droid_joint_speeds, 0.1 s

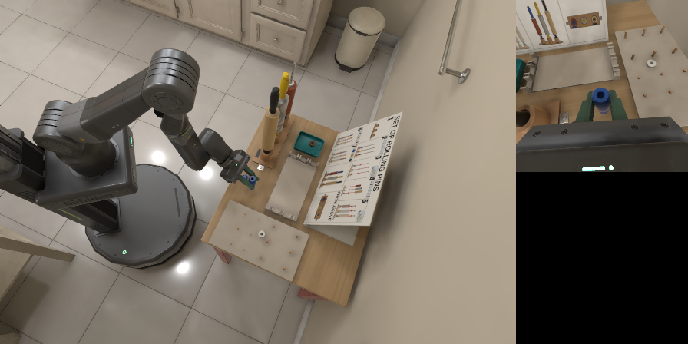R joints 19 62 110 -154 41 -4, 566 -177 82, 55 -49 -67, -66 -75 0, 24. Torso joints 486. Base. Camera 454 -541 1092, 13 36 -92, 97 -24 4

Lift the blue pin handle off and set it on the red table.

[0.03, 0.17, -0.06, -0.09, 0.10, 0.07, 1.00, 0.000, 0.000, 0.000, 0.00]
